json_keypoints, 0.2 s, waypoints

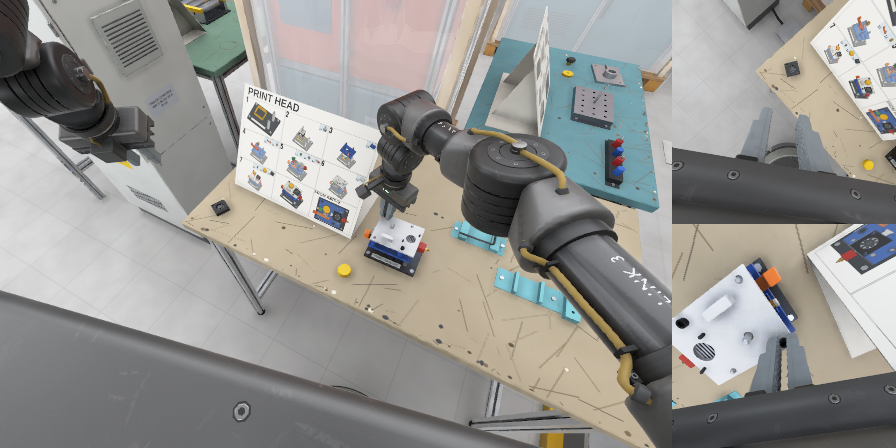R 602 8 962, 0 0 -100, 53 85 0, 8. L 436 464 1195, 36 15 -92, 39 -92 0, 27. Base. Head 14 55. Camera 119 18 1579, 55 14 -82, 25 -97 0
{"right": {"points": [601.8, 8.0, 1081.9, 594.6, -4.2, 961.9, 609.6, 19.7, 961.9]}, "left": {"points": [393.5, 445.9, 1305.2, 445.6, 442.7, 1194.7, 427.3, 485.7, 1194.7]}, "base": [0.0, 0.0, 0.000], "head": [0.251, 0.961]}

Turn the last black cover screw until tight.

{"right": {"points": [602.0, 8.3, 1080.7, 590.8, -10.3, 960.8, 613.7, 26.3, 960.7]}, "left": {"points": [394.0, 446.0, 1305.0, 446.1, 442.8, 1194.4, 427.7, 485.8, 1194.4]}}
